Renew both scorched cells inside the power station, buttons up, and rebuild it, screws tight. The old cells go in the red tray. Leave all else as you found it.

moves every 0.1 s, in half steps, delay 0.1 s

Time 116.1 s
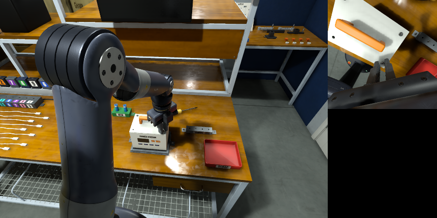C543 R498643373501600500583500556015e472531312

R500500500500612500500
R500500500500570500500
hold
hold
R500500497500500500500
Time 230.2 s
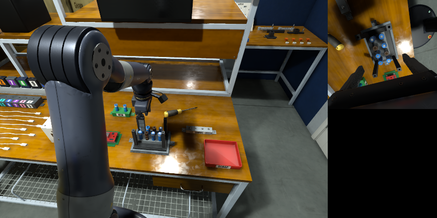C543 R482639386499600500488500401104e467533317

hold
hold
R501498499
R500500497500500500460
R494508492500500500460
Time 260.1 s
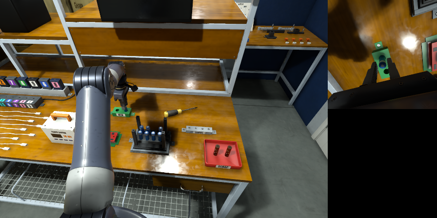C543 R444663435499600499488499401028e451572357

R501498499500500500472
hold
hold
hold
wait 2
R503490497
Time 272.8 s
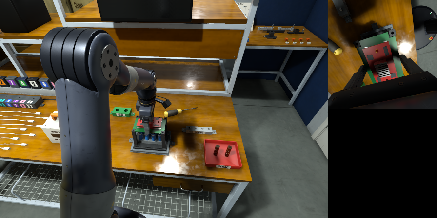C543 R483645386499600500488500401091e468534321

R501510499
R501524499
R500530497
R500530497
R501524499
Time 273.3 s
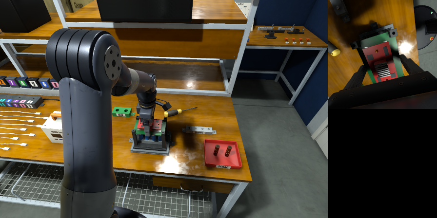C543 R483651385499600500488500401091e469536324

R501518499
R500510497
hold
hold
hold
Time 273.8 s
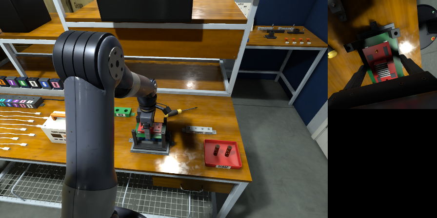C543 R483654385499600500488500401091e469537325

R501500499500500500513
hold
hold
hold
hold
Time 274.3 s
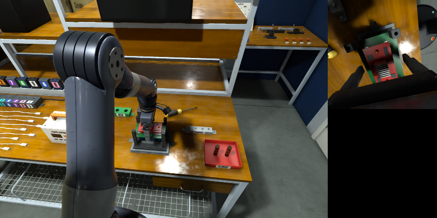C543 R483654386499600500488500401104e469537325

R499486499
R499468499
R497448500
R493434499
R475442501
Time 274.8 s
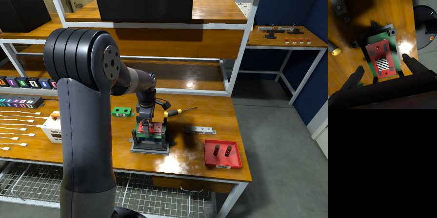C543 R482646386499600500488500401104e468535322

R449460505
R425480507
R407490510
R401494510
R397494511
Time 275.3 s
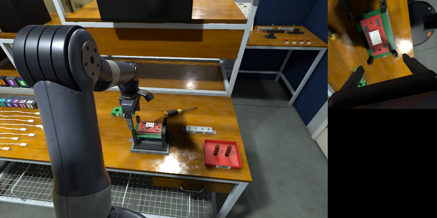C543 R461638388500600500488500401104e459532318

R399494513
R399494513
R399494510
R400494508
R400494511
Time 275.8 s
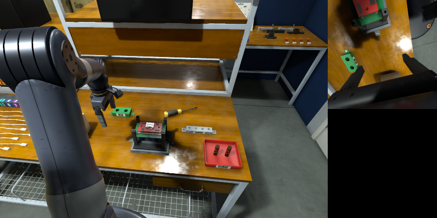C543 R436637391500600500488500401104e450534320

R399494513
R400494511
R397492511
R400492511
R400494511
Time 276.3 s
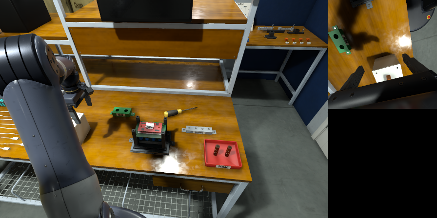C543 R407635395499600500488500401104e439538324

R400494511
R403494511
R415494509
R437494507
R465496503
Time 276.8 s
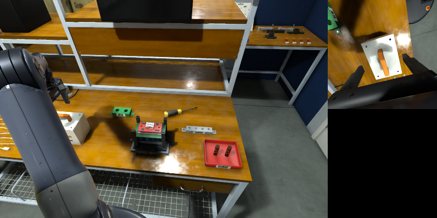C543 R380634398499600500488499401104e424548330

R486498501
hold
hold
hold
R503498497
R503500497500500500460
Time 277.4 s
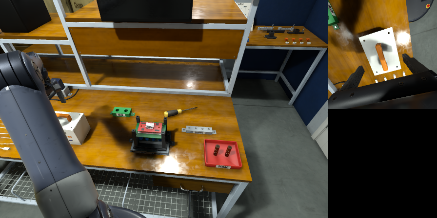C543 R378634398499600500488500401104e423549330

R501510499500500500460
R500520500500500500460
R500526500500500500460
R503528500500500500460
R503528500500500500460
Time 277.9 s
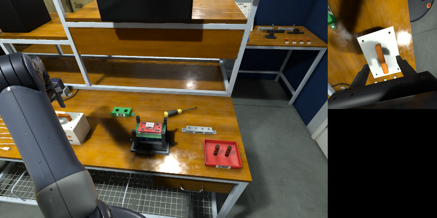C543 R378640398499600499488499401063e422550332

R501526499501500501467
R501526499
R503522497
R503512497
hold
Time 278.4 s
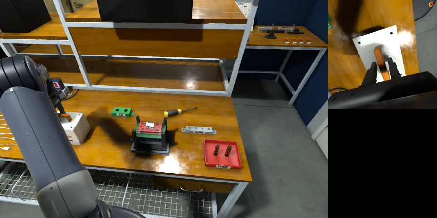C543 R378646398499600500488500401030e421552333

R501498499
hold
R501498499500500500470
hold
hold
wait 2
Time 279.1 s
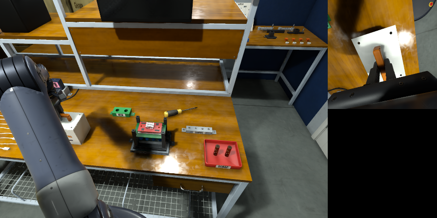C543 R378646398499600500488500401016e421552333

hold
R501494499
R504476498
R511452497
R529430495
R551420492
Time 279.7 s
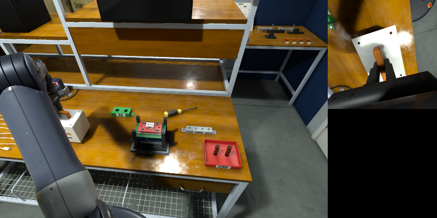C543 R381637398499600500488500401016e424548331

R573428488
R590444485
R597452486
R596456488
R596456488
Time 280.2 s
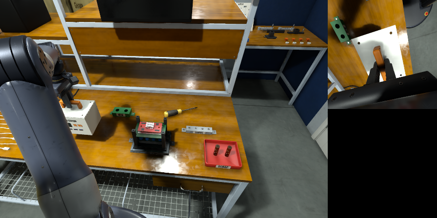C543 R404622395498600500488500401016e438537322

R597456486
R600454483
R598456485
R600456486
R599462487
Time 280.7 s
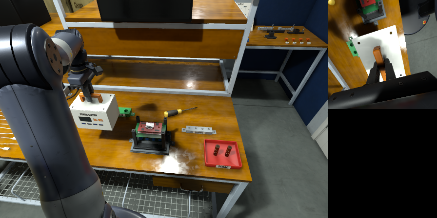C543 R430611392499600500489500401016e450530312

R600470486
R601480484
R606488486
R603494486
R606498486
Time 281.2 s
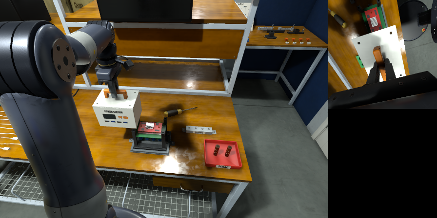C543 R458606388499600500488500401016e458527306

R603498486
R596500488
R584504488
R556516492
R529524495
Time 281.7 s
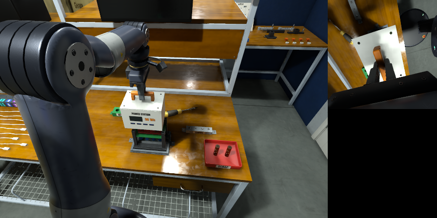C543 R482608386499600500488500401016e464527306

hold
R501504499
hold
hold
R500508497
R500520497
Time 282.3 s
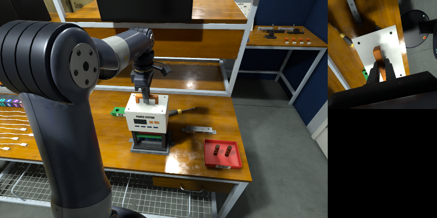C543 R483611386499600500488500401016e465528307

R500528497
R501534499
R501544499
R500556497
R500560497
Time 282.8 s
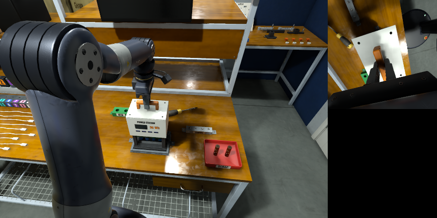C543 R483621385499600500488500401016e465529310

R500560497
R501558499
R501552499
R501538499
R500520497
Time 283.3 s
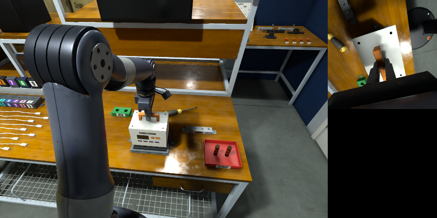C543 R483636385499600500488500401016e467532316

R500514497
R500512497
hold
hold
R500502500500500500510
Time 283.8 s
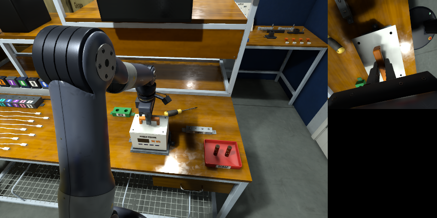C543 R483641385499600500488500401016e467533318

R500502500500500500508
hold
hold
R501496499
R501480499
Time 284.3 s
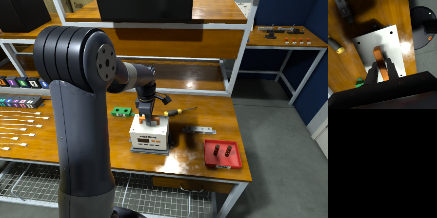C543 R483641385499600500488500401024e467533318

R504460498
R518446501
R536448506
R560464512
R577488514
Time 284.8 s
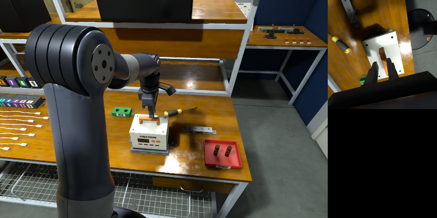C543 R490629387499600500488500401024e469532315

R591510516
R594528516
R590540517
R588548516500500500500
R586552516
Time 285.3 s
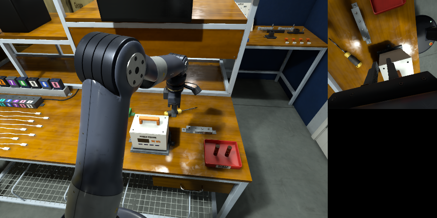C543 R512636391499600499488499401024e479538322

R584552515
R584550515
R584550515
R584552515
R584552515
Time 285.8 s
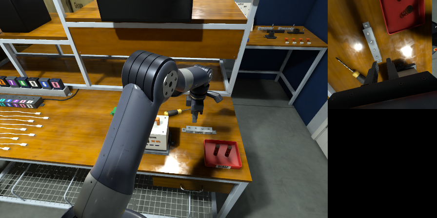C543 R538652396499600499489499401024e496554334

R581554515
R571554514
R551552509
R527542503
R508522500
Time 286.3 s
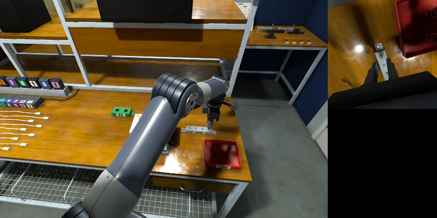C543 R554666399499600499488499401024e507571340

hold
hold
R499498499
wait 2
R497498497
hold
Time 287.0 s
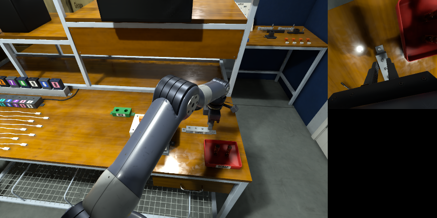C543 R554667399499600499488499401024e508571340

hold
R499498499
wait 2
R499510499500500500491
R500522497
R500524497
R500516497
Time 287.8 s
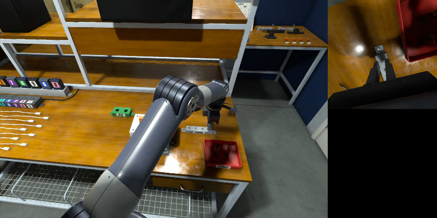C543 R554670399499600499488499401015e508573341

R499508499
hold
hold
hold
R500496497501500501485
hold
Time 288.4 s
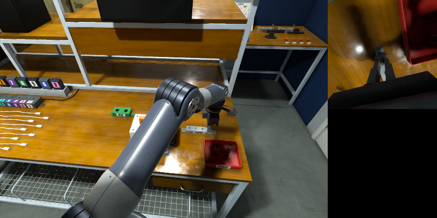C543 R554672399499600499488499401015e508573341

R500498497
hold
hold
hold
R499492499
R499476499
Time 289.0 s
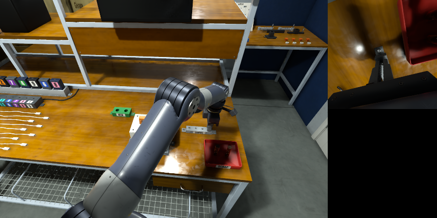C543 R554671399498600500488500401008e508573341

R489458498501494499500
R470442497501482499500
R446434497500470500500
R425436496499462501500
R412438495499460501500
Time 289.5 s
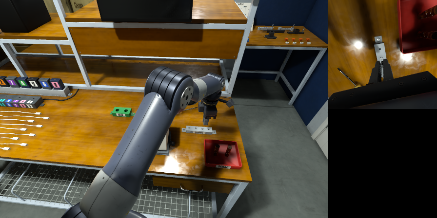C543 R546659399499600500505500400008e503564338

R406438495500458500500
R409440495500460500500
R408438494500458500500
R408440494499458501500
R406444495499460501500
